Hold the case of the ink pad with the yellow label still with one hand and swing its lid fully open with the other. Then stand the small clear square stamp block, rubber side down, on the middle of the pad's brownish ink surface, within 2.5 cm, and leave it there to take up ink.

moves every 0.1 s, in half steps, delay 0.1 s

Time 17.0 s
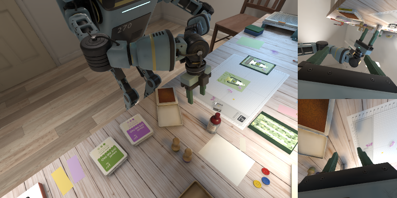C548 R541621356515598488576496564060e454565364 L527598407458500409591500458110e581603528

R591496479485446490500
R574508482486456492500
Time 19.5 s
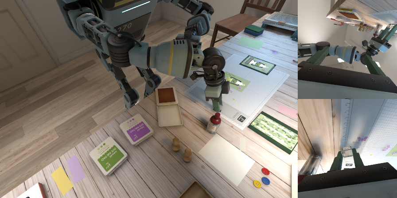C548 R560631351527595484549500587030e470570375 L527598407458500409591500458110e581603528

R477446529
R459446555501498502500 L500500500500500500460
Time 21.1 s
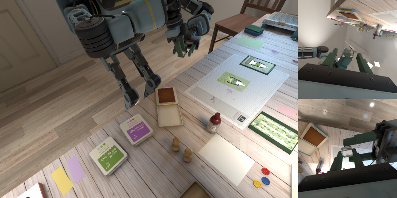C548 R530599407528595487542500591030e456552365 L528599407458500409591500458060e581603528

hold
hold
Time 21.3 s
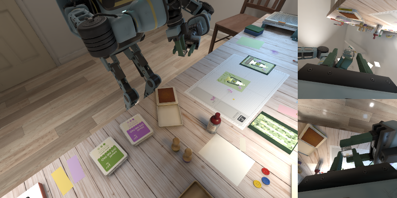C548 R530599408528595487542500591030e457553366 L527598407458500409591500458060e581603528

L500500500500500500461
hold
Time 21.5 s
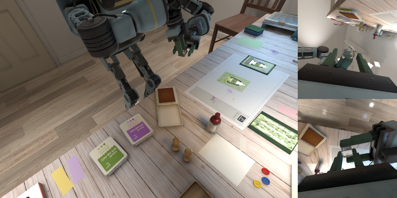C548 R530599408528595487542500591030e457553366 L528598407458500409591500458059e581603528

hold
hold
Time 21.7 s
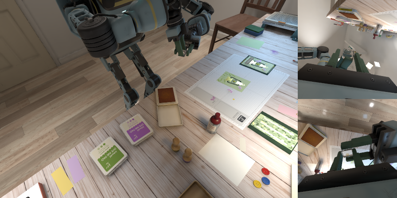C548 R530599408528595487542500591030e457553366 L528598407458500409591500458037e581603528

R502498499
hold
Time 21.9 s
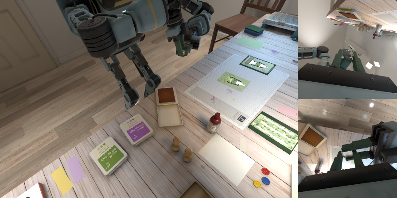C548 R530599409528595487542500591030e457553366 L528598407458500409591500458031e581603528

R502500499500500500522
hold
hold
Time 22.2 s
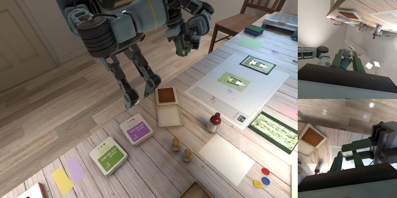C548 R530599408528595487542500591032e457553366 L528598407458500409591500458031e581603528

hold
R500492500
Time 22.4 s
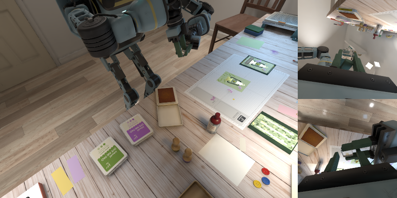C548 R530599408528595487542500591052e457553366 L527598407458500409591500458031e581603528

R500474500
R500460500
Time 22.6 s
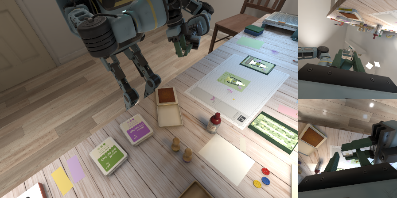C548 R530598408528595487542500591052e457551366 L527599407458500409591500458031e581603528

R500456500
R500462500e499474503 L500500500506500515500
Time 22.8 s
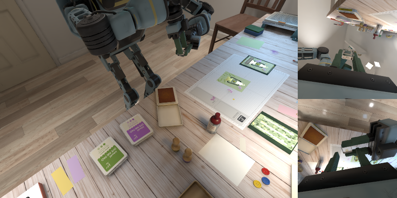C548 R530593408528595487542500591052e457549366 L527598407458500409591500458031e581603528

R500480500502500503500e502482503 L500500500524500551500
R500494500504500507500 L500500500538500582500
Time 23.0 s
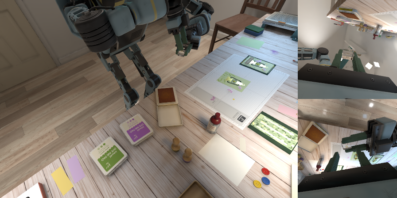C548 R530589408528595487542500591052e457547366 L527599407458500409590510458031e581604528

R500500500506500510500 L500500500545500594500
R498502501505500513500 L500500500544500597500
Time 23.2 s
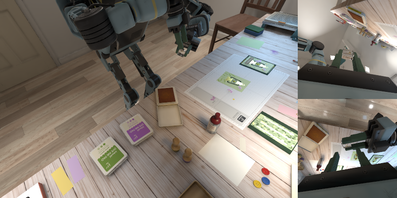C548 R531589408526596488542500591052e457547367 L527598407458500409585536461031e580605528

R498500501505500513500 L500500500544498597500
R498500501504500511500 L500500500543498595500e473534506
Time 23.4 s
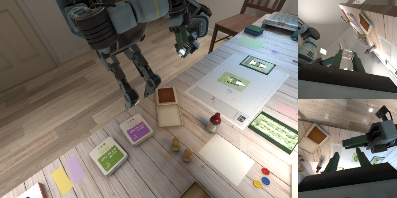C548 R530589409520598491542500591052e459547368 L527598407458500409559576473031e576610529

R500500500507500512500 L500500500543500595500
R500500500507500512500 L500500500544500597500
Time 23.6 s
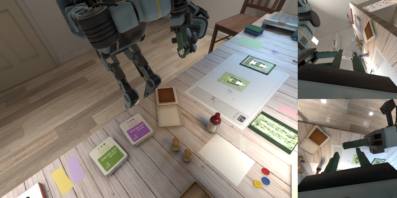C548 R530589409517598492542500591052e460547368 L527598407458500409537592483031e575611529

R500500500505500513500 L500502500546500596500
R498500501505502513500 L500500500545500594500
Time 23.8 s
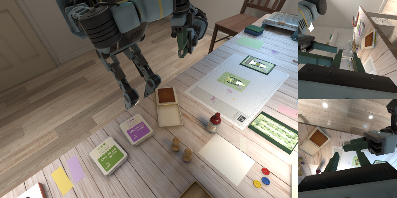C548 R530589409512599495542500591052e461547369 L527598407458500409501600499031e572615529

R498500501504502511500 L500500500543500595500
R498500501506500510500 L500502500543498595500
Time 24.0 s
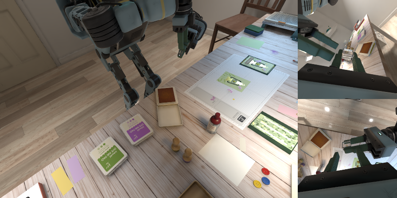C548 R530589409506600497542500591052e463547370 L527598407458500409459589519031e565622529

R500500500505500509500 L500500500544498597500
R500500500504500507500 L500500500544498597500
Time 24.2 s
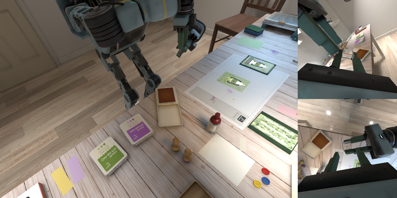C548 R530589409503600499542500591052e463547370 L527599407458500409437572529031e562625529

L500500500546500596500e458528491
R500502500 L500500500537500580500
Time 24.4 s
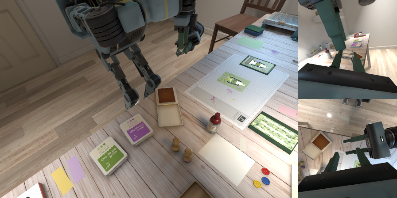C548 R530589409501600500542500591052e464548371 L527598407458500409417540538031e556629528

R500512500 L502500499520500544500
R500524500
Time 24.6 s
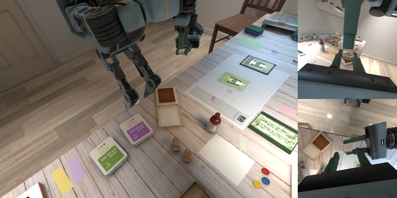C548 R530589409500600500542500591052e464548371 L527598407458500409409507542031e552631527

R500534500 L500500500501500502500
R499538498
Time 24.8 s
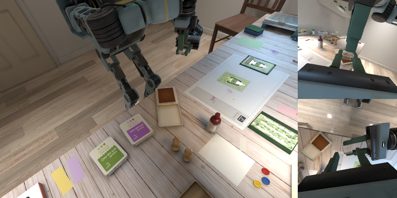C548 R530593409500600500542500591052e464550371 L528598407458500409409500542031e552631527

R499534498
R500524500
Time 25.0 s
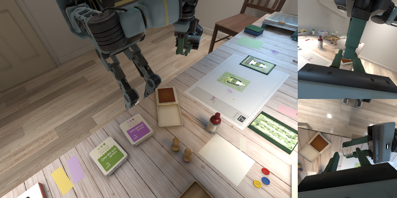C548 R530597409500600500542500591052e464552370 L528598407458500409409500542031e552631527

hold
R500502500500500500469
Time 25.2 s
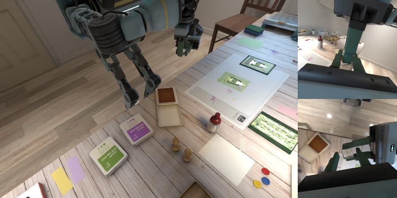C548 R530599409500600500542500591052e464553370 L528598407458500409409500542031e552631527

hold
hold
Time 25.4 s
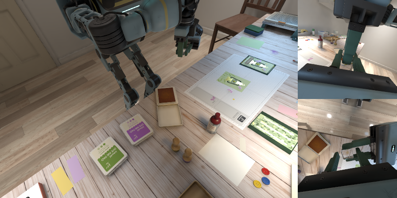C548 R530599409500600500542500591045e464553370 L528598407458500409409500542031e552631527

hold
hold
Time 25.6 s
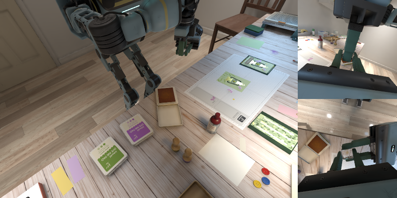C548 R530599409500600500542500591031e464553370 L527598407458500409409500542031e552631527

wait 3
L500500500500500500535
hold
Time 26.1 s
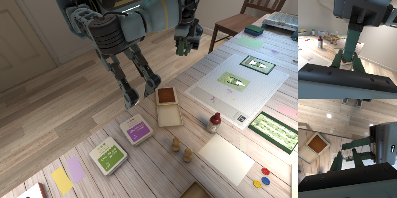C548 R530599409500600500542500591031e464553370 L527598407458500409409500542031e552631527

hold
hold
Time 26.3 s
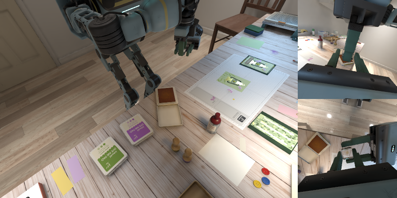C548 R530599409500600500542500591031e464553370 L527598407458500409409500542051e552631527

hold
hold
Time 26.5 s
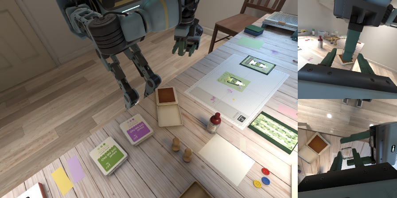C548 R530599409500600500542500591031e464553370 L527598407458500409409500542066e552631527

R497500495
R491500480
R480504461500502500500e468498479
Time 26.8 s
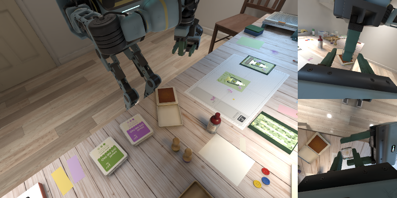C548 R530599408500600500542500591031e464553370 L527598407458500409409500542066e552631527

R467514441500508500500e451502470
R457528426500516500500
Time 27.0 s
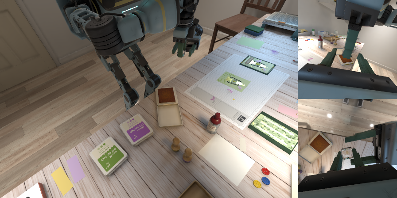C548 R527600403500600500543500590031e458553366 L527598407458500409409500542066e552632527

R453542419500522500500
R450552418500526500500
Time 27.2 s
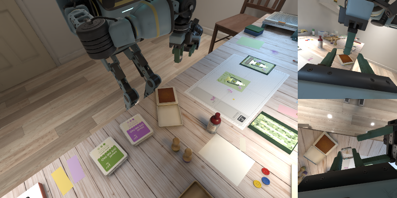C548 R523602397500600500548500588031e454554364 L527598407458500409409500542066e552631527

R447556417500530500500
R449556421500528500500
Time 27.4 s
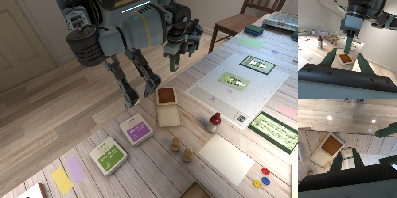C548 R518608388500600500556500583031e446558360 L527598407458500409409500542066e552631527

R459556434500522500500e446520484
R472552454500516500500
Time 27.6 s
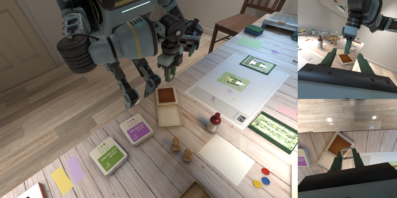C548 R512614379500600500565500576031e439562358 L527598407458500409409500542066e552631527

R487544477
R496530493
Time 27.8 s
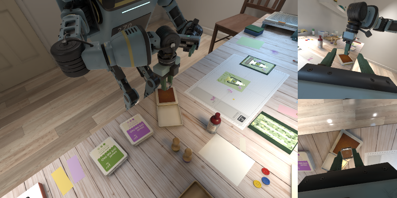C548 R509620373500600500569500572031e434563356 L527599407458500409409500542066e552632527

R499514498
R500504500
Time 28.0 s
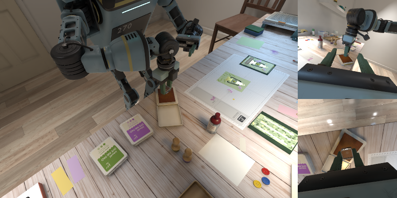C548 R509624372500600500570500572031e433565356 L527598407458500409409500542066e552632527

R500500500500502500500
R501500502
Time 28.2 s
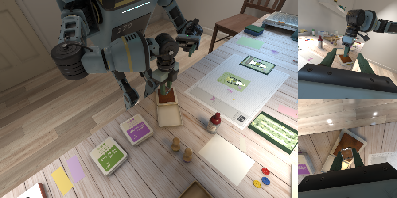C548 R509624372500600500570500572031e433566356 L527598407458500409409500542066e552632527

hold
R500502500
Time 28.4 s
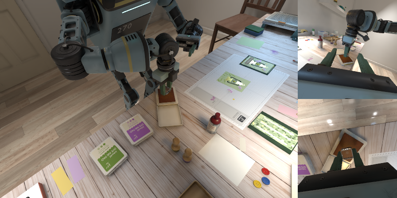C548 R509624372500600500570500571031e433566356 L527598407458500409409500542066e552632527

R500506500
R500510500
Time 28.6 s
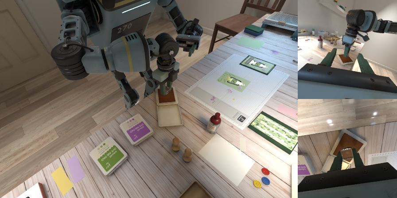C548 R509624372500600500570500571031e433566356 L527598407458500409409500542066e552632527

R500516500
R500516500
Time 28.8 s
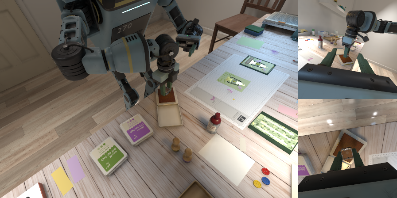C548 R509625372500600500570500571031e434567356 L527598407458500409409500542066e552632527

R500514500
R500510500
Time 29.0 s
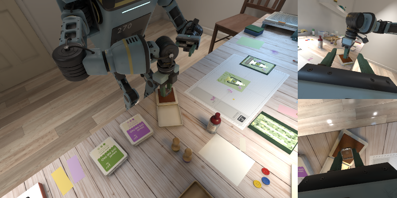C548 R509627372500600500570500571031e434568357 L527598407458500409409500542066e552632527

hold
hold
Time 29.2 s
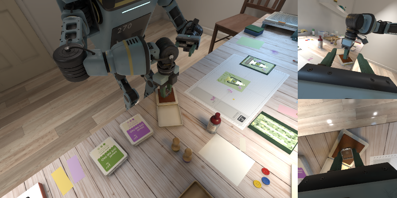C548 R509628372500600500570500571031e434568357 L527598407458500409409500542066e552632527

R500502500500500500529
hold
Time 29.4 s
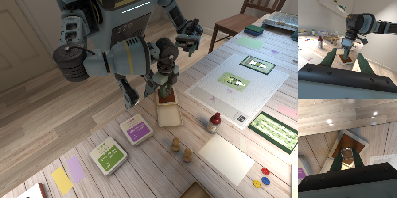C548 R509628372500600500570500571031e434568357 L527598407458500409409500542066e552632527

hold
hold
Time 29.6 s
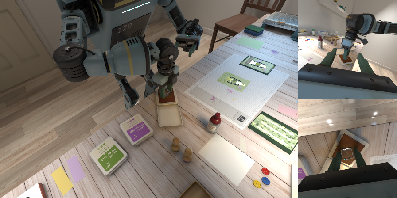C548 R509628372500600500570500571053e434568357 L527598407458500409409500542066e552632527

hold
hold
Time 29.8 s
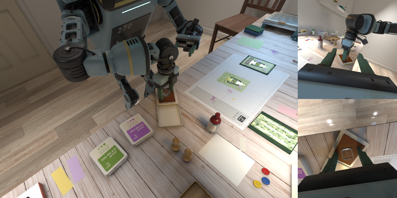C548 R509628372500600500570500571060e434568357 L527598407458500409409500542066e552632527

R500494500
R500482500
R500466500
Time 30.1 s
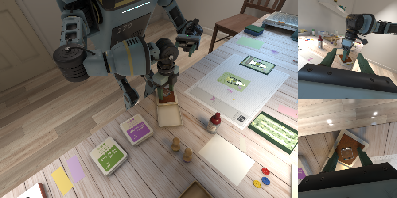C548 R509627372500600500570500571060e434567357 L527598407458500409409500542066e552632527

R500448500
R500430500
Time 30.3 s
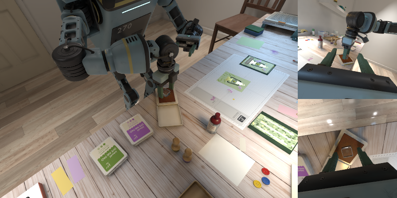C548 R509623372500600500570500571060e433565356 L527598407458500409409500542066e552632527

R500416500e504454500
R500414500e503450501
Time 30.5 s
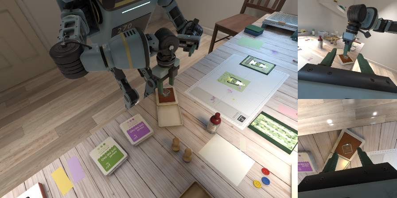C548 R509617372500600500570500571060e433563356 L527598407458500409409500542066e552632527

R500426500
R500448500 L500502500
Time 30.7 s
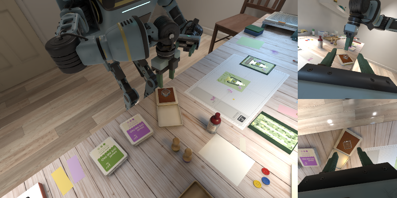C548 R509608372500600500570500571060e434558356 L527598407458500409409500542066e552631527

R500474500
hold
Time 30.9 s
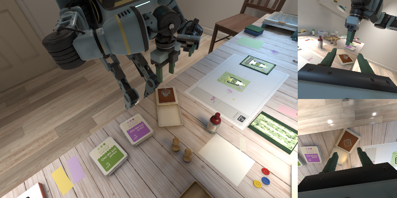C548 R509602373500600500570500571060e434555356 L527598407458500409409500542066e552631527

hold
hold
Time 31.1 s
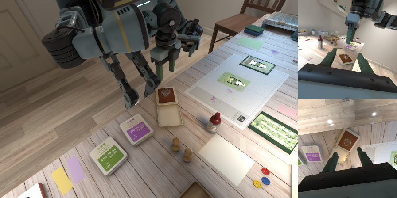C548 R509601373500600500570500571060e434554356 L527599407458500409409500542066e552631527

hold
hold
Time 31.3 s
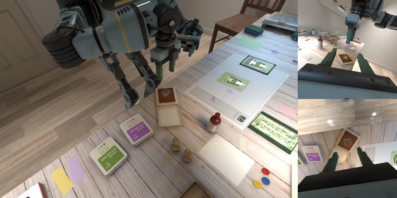C548 R509601372500600500570500571060e434554356 L527599407458500409409500542066e552631527

hold
hold
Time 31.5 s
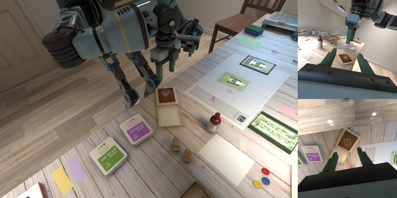C548 R509601372500600500570500571060e434554356 L527599407458500409409500542066e552631527

hold
hold
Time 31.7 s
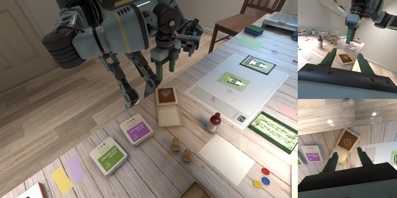C548 R509601372500600500570500571060e434554356 L527598407458500409409500542066e552631527

done
